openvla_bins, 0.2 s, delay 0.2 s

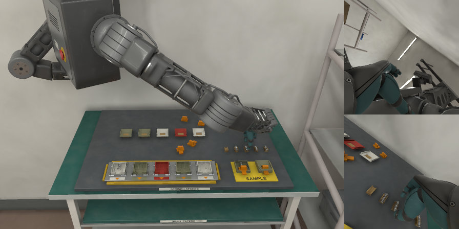R 336 129 1306, 0 84 54, -2 -54 84, 24, tips 15 20 124, 15 74 125, 6 43 74, -10 40 66. L -240 -334 1179, -24 -55 -80, -97 13 21, 96, tips 15 12 123, 21 -106 124, 4 -106 125, -13 -107 122. Base. Camera 873, 0 -84 -54

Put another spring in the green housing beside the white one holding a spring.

128 135 132 128 130 129 64 128 128 128 128 128 128 128 128 128 128 128 128 128 128 128 128 128 128 255 128 128 128 128 128 128 128 128 128 128 128 128 128 128 128
